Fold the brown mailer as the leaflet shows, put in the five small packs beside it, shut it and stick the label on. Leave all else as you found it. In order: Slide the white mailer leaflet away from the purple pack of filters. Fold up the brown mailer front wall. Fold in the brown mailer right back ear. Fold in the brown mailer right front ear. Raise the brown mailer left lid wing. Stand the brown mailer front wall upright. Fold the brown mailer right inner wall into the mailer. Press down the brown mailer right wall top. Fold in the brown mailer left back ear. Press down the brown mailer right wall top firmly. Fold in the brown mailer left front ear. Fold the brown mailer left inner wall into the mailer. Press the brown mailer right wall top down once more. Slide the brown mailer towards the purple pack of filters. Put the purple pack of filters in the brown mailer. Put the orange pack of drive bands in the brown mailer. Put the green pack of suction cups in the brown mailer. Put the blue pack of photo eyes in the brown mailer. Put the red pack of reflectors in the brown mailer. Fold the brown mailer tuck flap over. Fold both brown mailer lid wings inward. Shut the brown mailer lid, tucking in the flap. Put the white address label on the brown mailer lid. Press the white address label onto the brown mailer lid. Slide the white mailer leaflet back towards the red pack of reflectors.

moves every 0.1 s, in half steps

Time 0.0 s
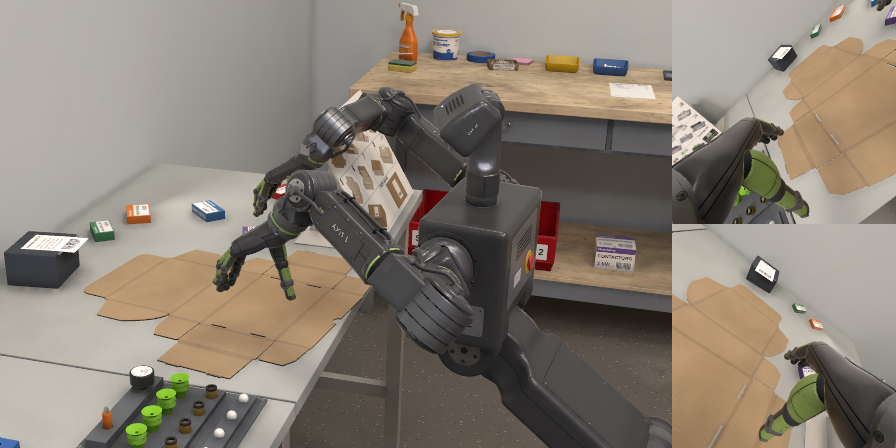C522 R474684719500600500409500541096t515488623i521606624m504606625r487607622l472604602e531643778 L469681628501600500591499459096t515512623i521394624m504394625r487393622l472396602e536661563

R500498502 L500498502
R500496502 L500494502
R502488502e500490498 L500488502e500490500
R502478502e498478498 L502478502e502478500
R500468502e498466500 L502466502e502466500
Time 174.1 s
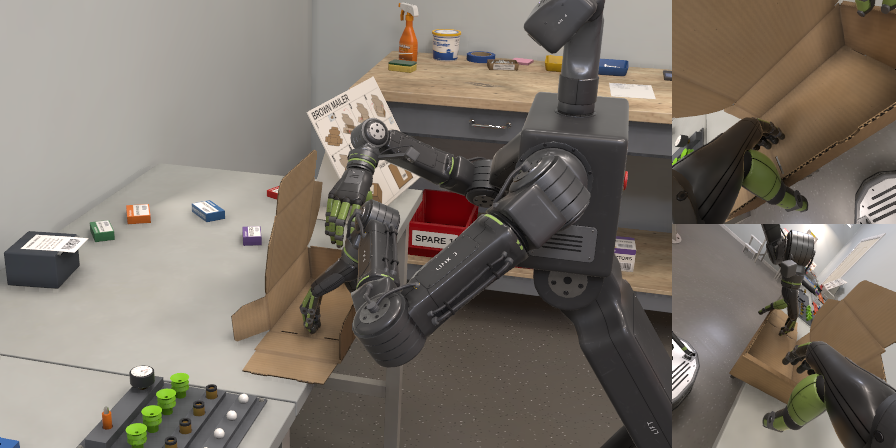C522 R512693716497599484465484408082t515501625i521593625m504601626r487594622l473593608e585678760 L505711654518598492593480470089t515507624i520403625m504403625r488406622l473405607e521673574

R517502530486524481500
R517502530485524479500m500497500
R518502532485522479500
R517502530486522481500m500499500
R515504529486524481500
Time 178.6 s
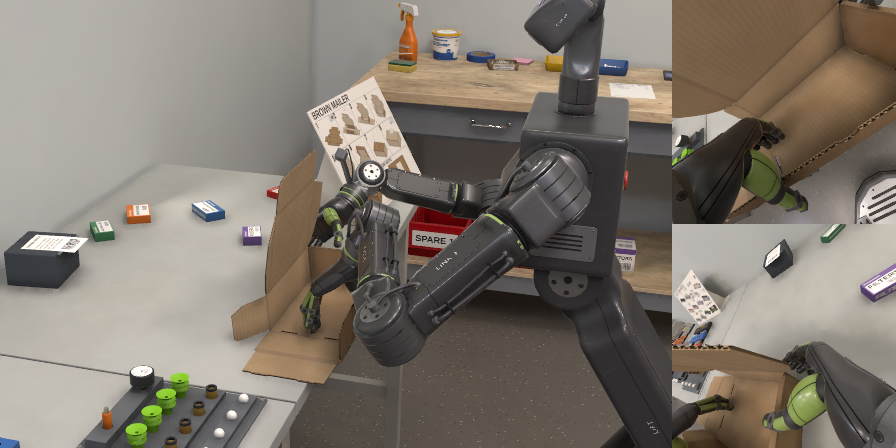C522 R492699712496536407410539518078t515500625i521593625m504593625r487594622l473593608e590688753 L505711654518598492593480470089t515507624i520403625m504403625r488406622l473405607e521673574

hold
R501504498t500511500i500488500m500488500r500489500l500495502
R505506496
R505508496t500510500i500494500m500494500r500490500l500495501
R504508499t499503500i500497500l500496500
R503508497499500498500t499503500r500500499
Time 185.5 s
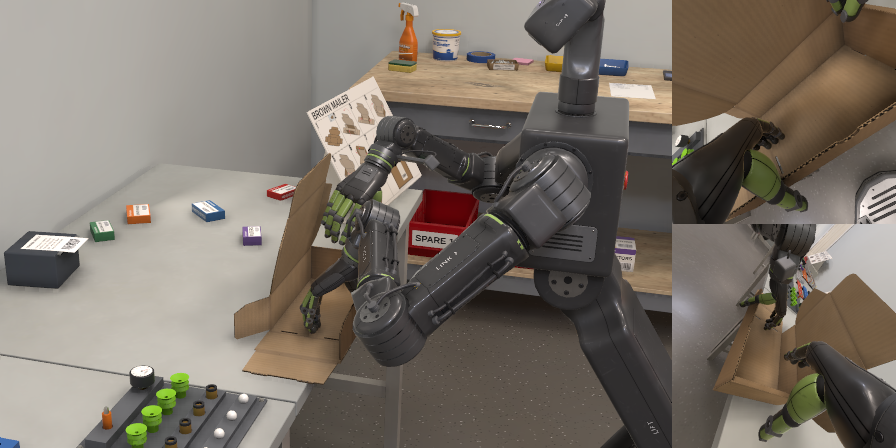C522 R511688706479598502449491415096t515488623i521604625m504606625r487607622l472605602e586677761 L505711654518598492593480470089t515507624i520403625m504403625r488406622l473405607e521673574

R464504434521478521500
R462508436520480517500
R454528445511488509500
R451550454502494501500
R467562472
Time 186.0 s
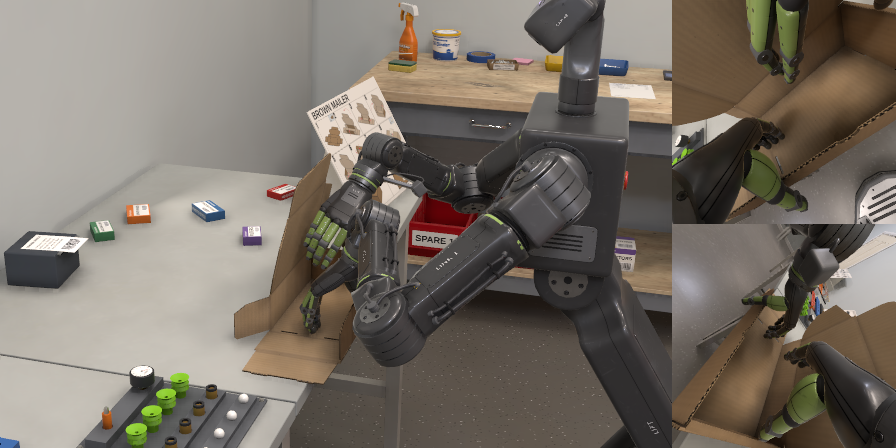C522 R500694690467594512463498407096t515488623i521604625m504606625r487607622l472605602e574680751 L505711654518598492593480470089t515507624i520403625m504403625r488406622l473405607e521673574

R486564489
R497566497
R498564499
R498550499
R498538499
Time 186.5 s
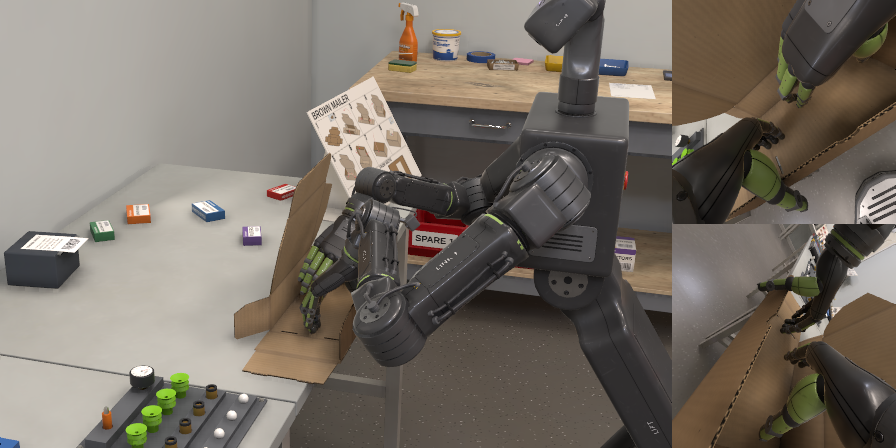C522 R498710688467594511463498407096t515488623i521604625m504606625r487607622l472605602e578685748 L505711654518598492593480470089t515507624i520403625m504403625r488406622l473405607e521673574

R496532499
R496530501
R498518501
hold
Ri501503499
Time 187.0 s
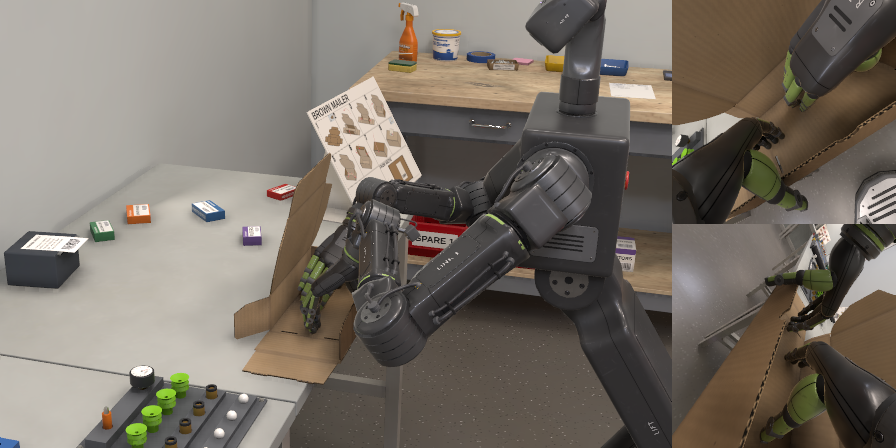C522 R498714688466593511462497407096t514487622i520604625m504606625r487607622l472605602e580687748 L505711654518598492593480470089t515507624i520403625m505402625r488406622l473405607e521673574

Rt502502501
Ri502503499
R497518503t503502501i502503499
R497522503501500496500i502503499
Ri502503499
hold
Rt504502501i503502499
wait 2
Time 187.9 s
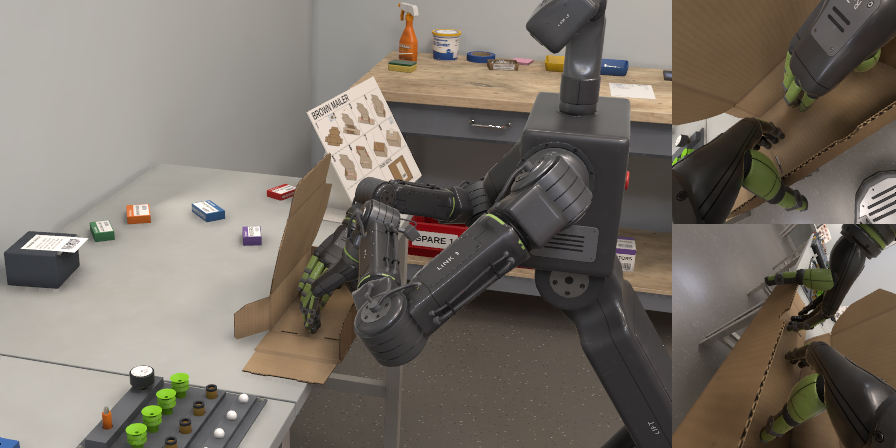C522 R498714688467594511462498407096t514487622i520605624m504606625r487607622l472605602e579687747 L505711654518598492593480470089t515507624i520403625m505402625r488406622l473405607e521673574

R497524503t505503501
R499526502501500498500i504503499
Rt505504502
Rt505505502i504504499
hold
hold
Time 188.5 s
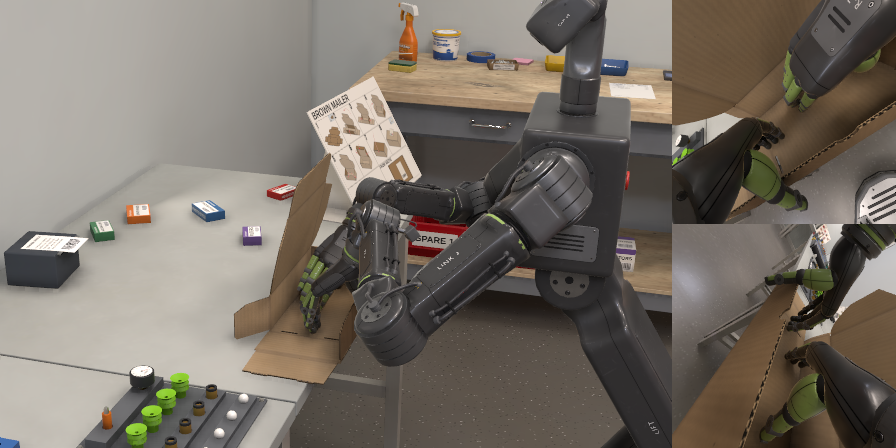C522 R498714688466593512462498408096t514487623i521606624m504606625r487607622l472605602e579687747 L505711654518598492593480470089t515507624i520402625m504402625r488406622l473405607e520673574

Rt506505502 L503526491i501499500
L503520491t500501500i501497500m500497501r500497500l499498499
L502514493t500504499m499494501r500492500l499494497
R499528502 L502506493t500506499i500496500m499493501r500491500l500493496
L504492493i500496500m499493501r500492500l500491496
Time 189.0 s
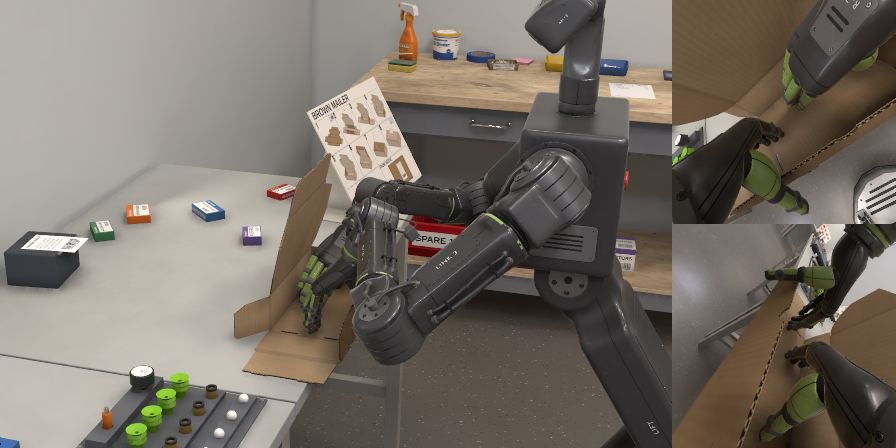C522 R498714688466593512462498408096t515487623i521607624m504606625r487607622l472605602e579687747 L506710653521597490593477470096t515511623i521398625m505398625r488398622l473401605e520673575

Rt506506502i503501500 L508474491i500495499m498493500r500494499
L507448489e484476503
Ri503500500 L505428488m500499500e472456498
L504420484m500501500e464436492
Rt505507502 L503424482502500499500e469428486
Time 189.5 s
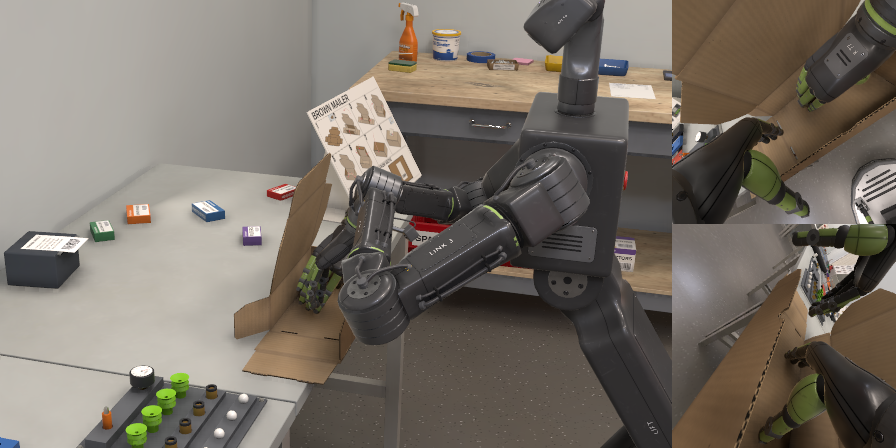C522 R497714688466593512462498407096t515486622i521607624m504606625r487607622l472605602e579687747 L508694649523597489592475471096t515512623i521394624m504393625r488393621l472396602e515664574

Rt505508503i503500500 L499450475506510505500m500501500e492450459
L492480467511522509500
Rt505509503i502500500 L489494462514526512500
L487494462514526512500
Rt505510503i502500500 L485494465512526513500e548490421
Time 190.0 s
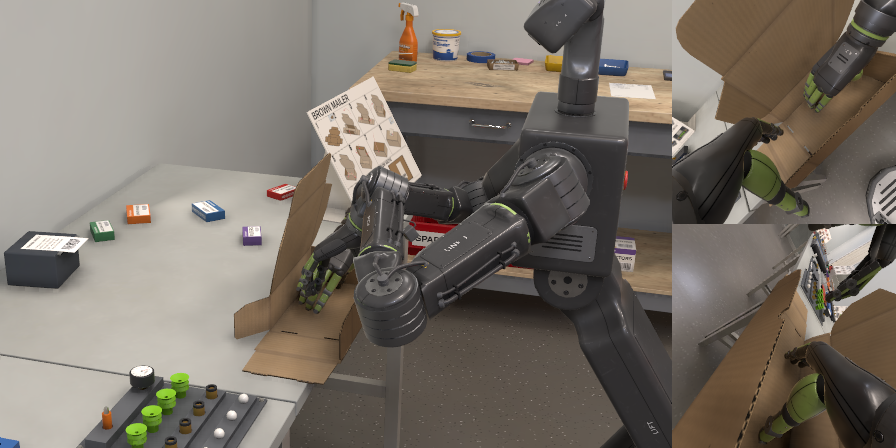C522 R497714688466593512462498407096t515486622i521606624m504606625r487607622l472605602e579687747 L505689640511599497586489451096t515512623i521394624m504394625r488393621l472396602e519655557

L483496465513528515500
Rt505511503 L481498464515528514500
Ri502499500 L481496464514526512500
L487496462515526514500
Rt505512504 L493496462515526514500
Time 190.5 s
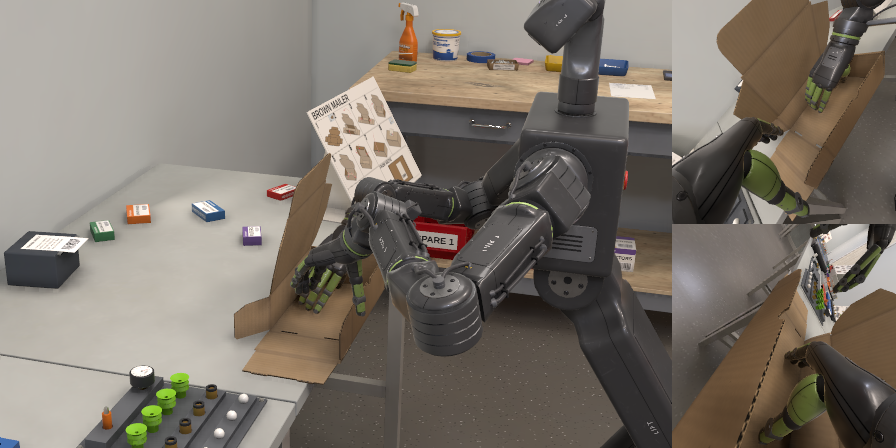C522 R497714688466593512462498407096t515485622i521606624m504606625r487607622l472605602e579687747 L501687630497600509571508430096t515512623i521394624m504394625r488393621l472396602e536647537

Rt505513504 L493494462514526512500
L491494463514528512500
Rt505514504 L489496464514528512500
L488496466514526512500
Rt506514504i503499500 L486496469514524512500
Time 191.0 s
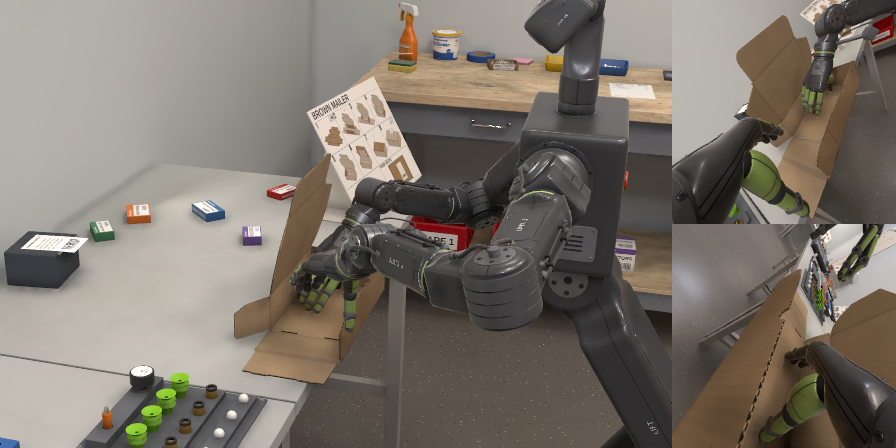C522 R498714688466593512462498407096t515486622i521606624m504606625r487607622l472605602e579687747 L499686621489596524550526417096t515512623i521394624m504394625r488393621l472396602e551633526

Rt506515504 L488496472512522511500
L489498478509518510500
L491498490
Rt506516504i503499500
Ri503500500
Rt506517504
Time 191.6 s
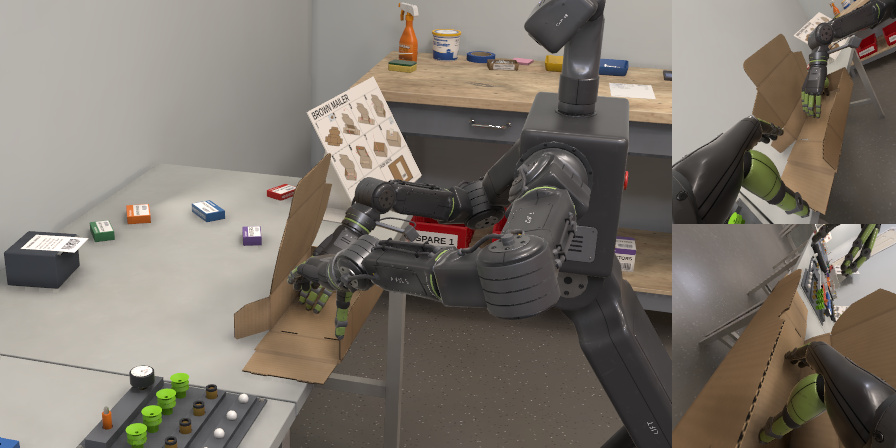C522 R498714688466593512462498407096t515486622i521606624m504606625r487607622l472605602e579687747 L497685617486594530540533415096t515512623i521394624m504394625r488393621l472396602e556628524

Ri503500499
Rt506517504
Rt506517505i503501499 L495500504
Rt506518505
hold
Ri503501499
R501526502
Ll500501501
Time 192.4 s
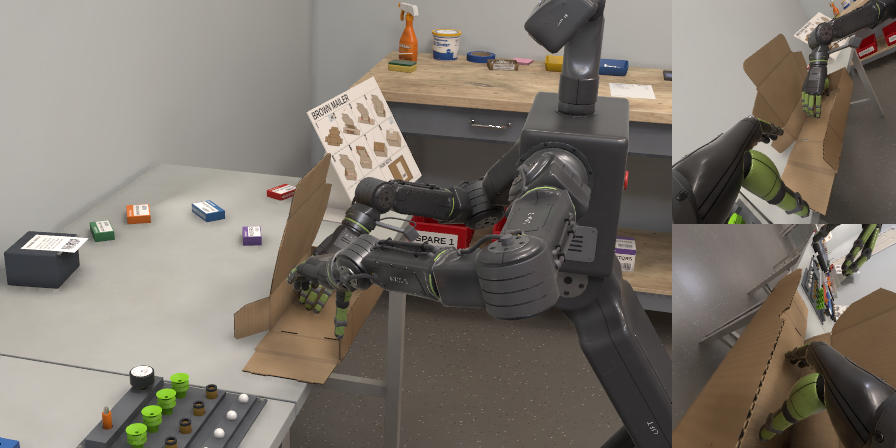C522 R498715688466593512462499408096t515488623i521607624m504606625r487607622l472605602e579687747 L497685617486594530540533415096t515512623i521394624m504394625r488393621l472396602e555628524

Ri503502499 Lt514491503i501494498m500498500
Lt543466499i502482491m500486497r499494498l499499500
Lt558436483i504473484m500469490r498485494l496494496
Lt542415462i505470477m501462482r496470483l492487490
Lt499415453i503481484m501470481r496472482l490485487
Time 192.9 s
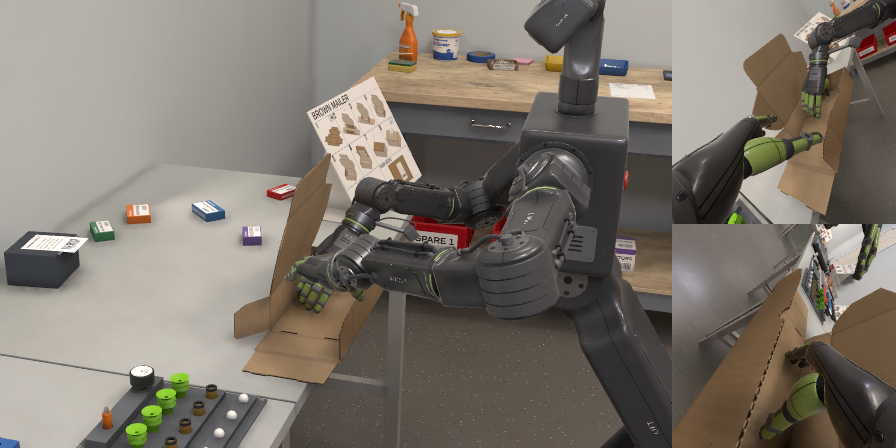C522 R498715688466593512462499408096t515488623i521607623m504606625r487607622l472605602e579687747 L497685617486594530540533415061t580437599i525365606m504358612r485370610l467389598e555628524

Lm501486489r497480484l492486486
Lt480475486i501496495m500493493
Ri504503498 Lt491496500i501502501m500503503r499497497
Lt495506508i502508508m500541522r501522516l499503502
Lt491513514i503516513m500594509r504576518l504539516
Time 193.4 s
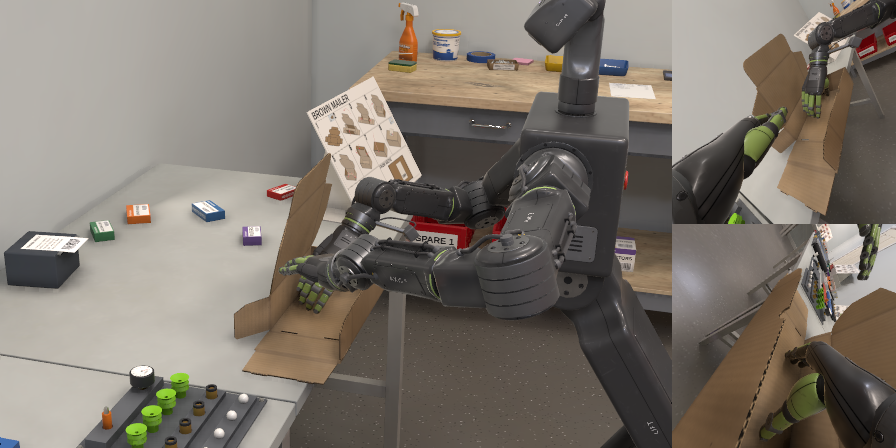C522 R498714688466593513462499408096t515488623i521608623m504606625r487607622l472605602e579686747 L497685617486594530540533415017t556402581i527366607m505374621r483370610l461384593e555628524

Rt507516503 Lt483519515i502523515m501603462r507602480l514575498
Lt479515511i501516510m501566442r506577444l516574463
Rt506515503 Lt485510504i500510505l506542453
Ri503503498 Lt492505501i500505502l506508466
Lt497503501i500505502m500500493r500500494l504499491
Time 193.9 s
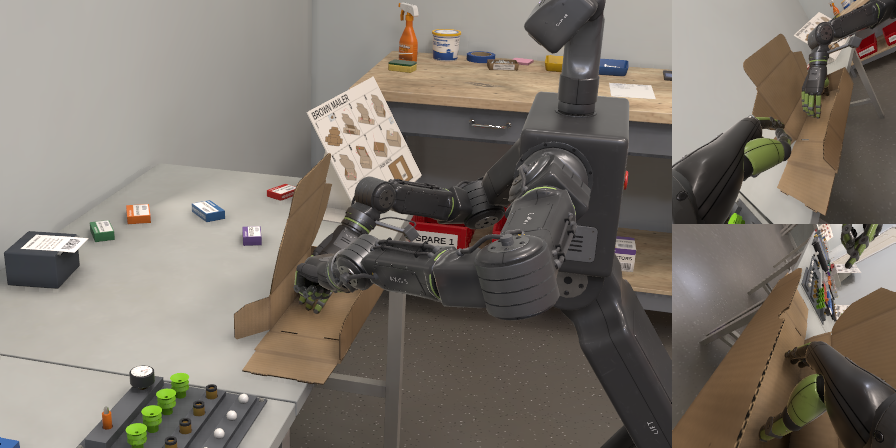C522 R498714688467593513462499408096t515488623i522608623m504606625r487607622l472605602e579686747 L497685617486594530540533415000t533420594i529388621m505461569r490463562l478463557e555628524

Lt500502501m500499495r500499496l501499495
hold
Rt506516504i502503498 Lt500501500r500500498l500500498
Lr500500499l500500499
hold
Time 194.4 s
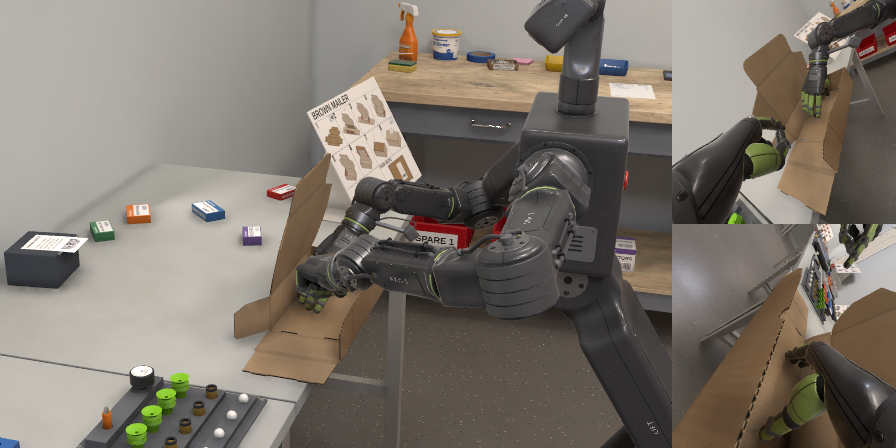C522 R498714688467593513462499408096t515488623i521608623m504606625r487607622l472605602e579686747 L497685617486594530540533415000t533422595i529390622m505460564r490463559l478463554e555628524

L493500504502500501500
L474502512512500505500
L452502521521500508500
Rt507515504 L440504524526500511500
L439502526526500511500
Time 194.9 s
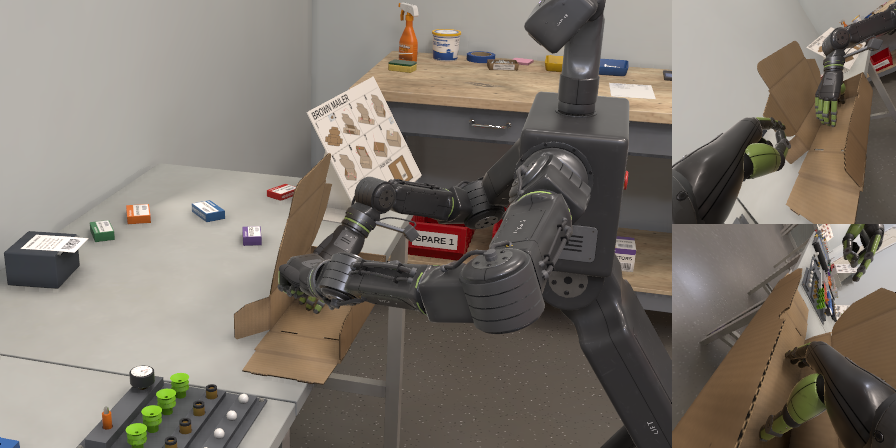C522 R498714688467593513462499408096t515488623i521608623m504606625r487607622l472605602e579686747 L487685621479587545537549421000t533422595i529390622m505460564r490462559l478463554e552634526

L448488534515498508500
L459478544
L459482537501500502500
L453494524
L447500518
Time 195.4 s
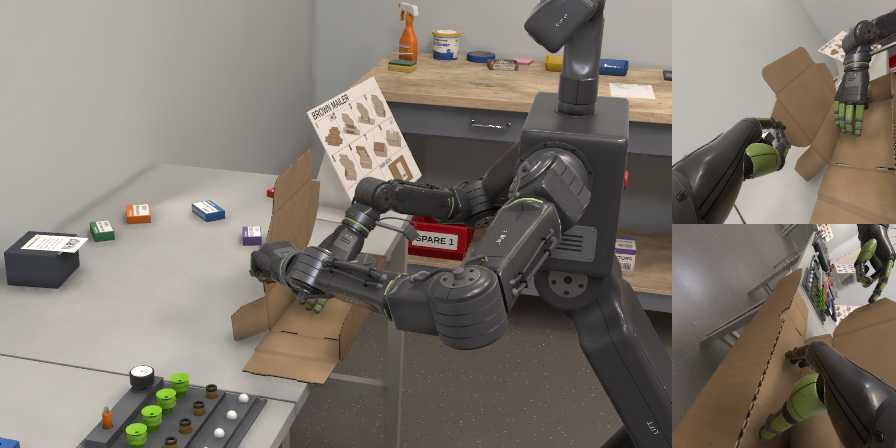C522 R498714688467593513462499408096t515488623i521608623m504606625r487607622l472605602e579686747 L475682629477584549536554424000t533422595i529390622m505460564r490462559l478463554e542642531

L449502517e466514525
L453504516
L456508515i499499499
L459510516
L466508512i499500500
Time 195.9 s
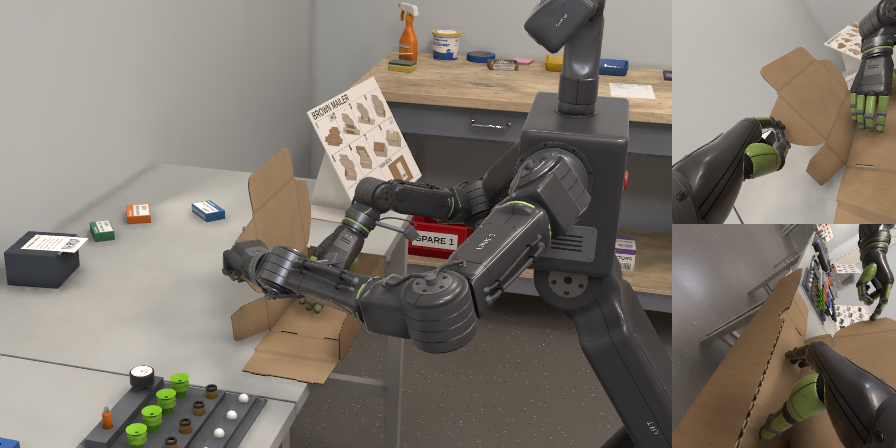C522 R498714688467593513462499408096t515488623i521608623m504606625r487607622l472605602e579686747 L463683633477584549536554424000t533422595i529390621m505460564r490462559l478463554e534647538

L505502490i499500500
L543500468
L538506453495498497500
L512514450490500495500
Rt507514503 L495518449490500495500
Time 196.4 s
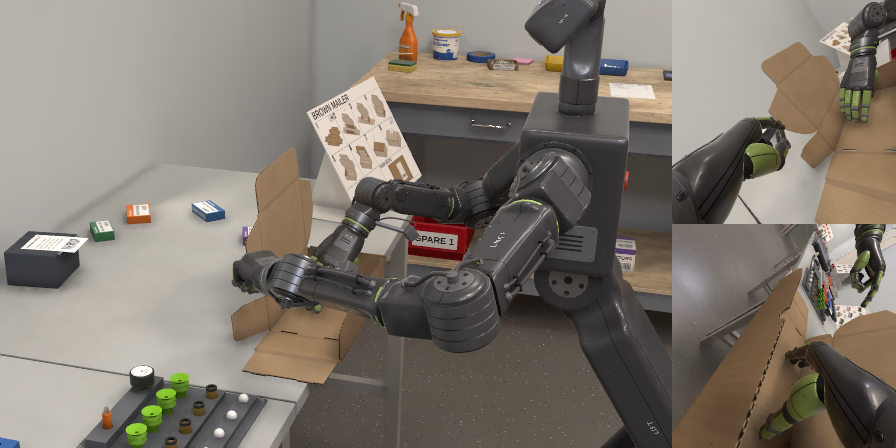C522 R498714688466593513462499408096t515488623i521608623m504606625r487607622l472605602e579686747 L469685623478587545537550422000t533422595i529390621m505460564r490462559l478463554e540644533

L489524455490500495500
Rt507514503 L465540479488500495500
L440558508488500495500
L427568522489500493500e440542558
L430566525490500495500
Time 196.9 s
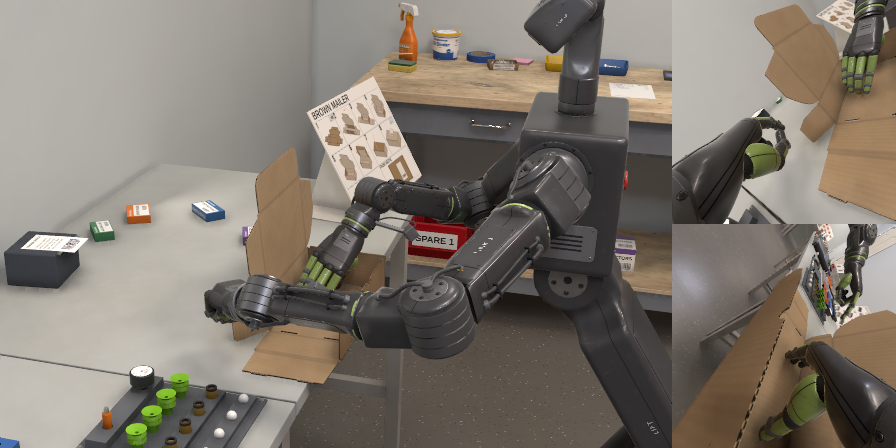C522 R497714688467593513462499408096t515487623i521608623m504606625r487607622l472605602e579686747 L456699620483591537540541418000t533422595i528390621m505460564r490462559l478463554e533650539

L453550533491494498500
L479536542494490500500
Rt506515504 L489528547496488499500
L494528550498486501500
L510534549500490500500
